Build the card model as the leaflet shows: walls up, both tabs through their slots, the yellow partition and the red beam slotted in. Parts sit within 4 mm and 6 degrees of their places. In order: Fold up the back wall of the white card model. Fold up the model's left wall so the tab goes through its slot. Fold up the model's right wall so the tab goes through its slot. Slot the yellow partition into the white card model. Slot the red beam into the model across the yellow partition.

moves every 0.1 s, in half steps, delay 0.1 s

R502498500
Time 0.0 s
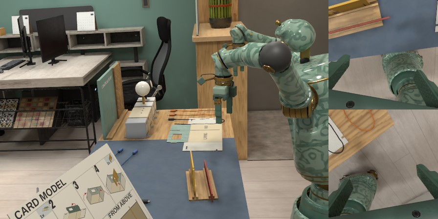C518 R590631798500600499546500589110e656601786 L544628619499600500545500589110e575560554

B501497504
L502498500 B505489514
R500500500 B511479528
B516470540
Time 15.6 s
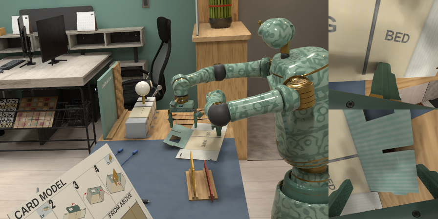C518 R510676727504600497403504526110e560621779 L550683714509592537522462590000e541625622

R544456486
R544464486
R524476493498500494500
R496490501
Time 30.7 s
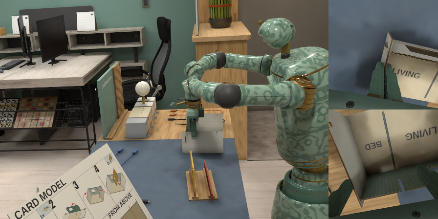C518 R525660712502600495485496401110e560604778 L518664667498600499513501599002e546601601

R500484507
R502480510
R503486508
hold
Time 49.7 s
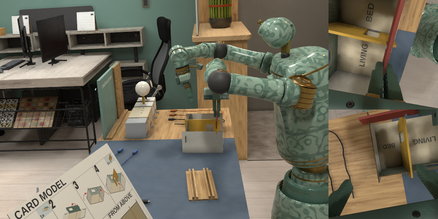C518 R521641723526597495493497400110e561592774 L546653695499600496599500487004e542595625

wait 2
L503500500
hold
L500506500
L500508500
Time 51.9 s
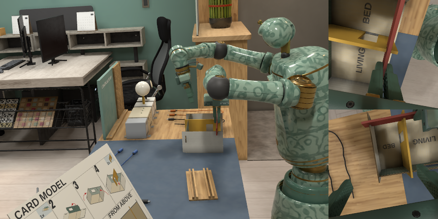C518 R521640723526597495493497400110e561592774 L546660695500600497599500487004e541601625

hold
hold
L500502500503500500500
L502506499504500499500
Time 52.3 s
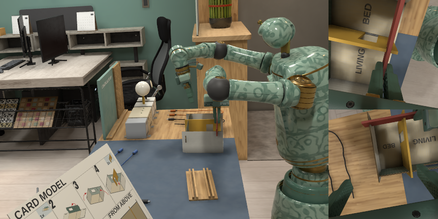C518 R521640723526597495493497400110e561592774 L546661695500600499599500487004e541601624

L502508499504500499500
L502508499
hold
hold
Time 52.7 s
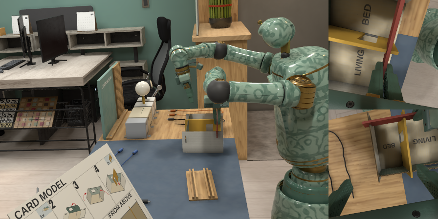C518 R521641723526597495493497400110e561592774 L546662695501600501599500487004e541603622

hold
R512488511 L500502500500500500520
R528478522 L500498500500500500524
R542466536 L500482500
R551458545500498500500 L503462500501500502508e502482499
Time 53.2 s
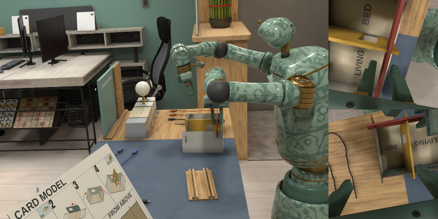C518 R524638725525597495493497400110e562590777 L546662695501600501599499487028e541603622

R545462539 L505446497
R530476525 L506440491500500500515
R516486513 L512446479
L520458466500500500520
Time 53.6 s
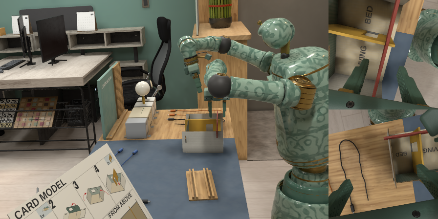C518 R532631733525597495493497400110e569587787 L547652694500600502599500487051e542596621

L526464453
L529466448499500498509
L526474457
L519482472
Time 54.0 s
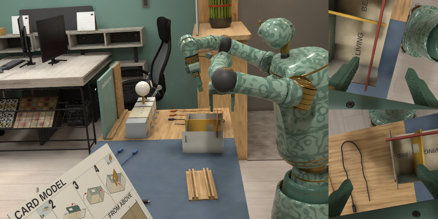C518 R533630733525597496493497400110e569586787 L552643685500600502599500487080e545590612

L511492485
hold
hold
L500498500
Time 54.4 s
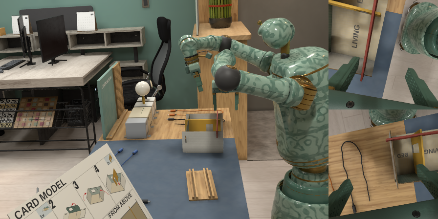C518 R533630733525597496493497400110e569586787 L554641681501600502599500487080e547588608

hold
hold
hold
hold
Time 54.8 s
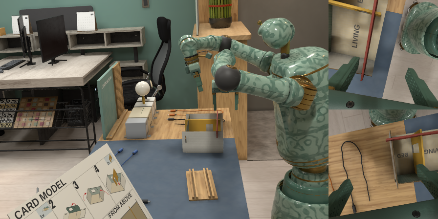C518 R533630733525597496493497400110e569586787 L554641681501600501599500487080e547588608

hold
hold
hold
hold
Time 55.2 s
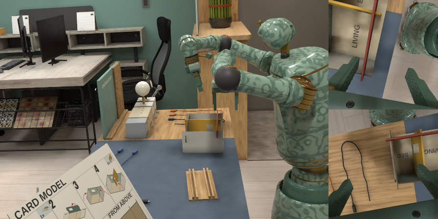C518 R533630733525597496493497400110e569586787 L554641681501600501599500487080e547588608

done
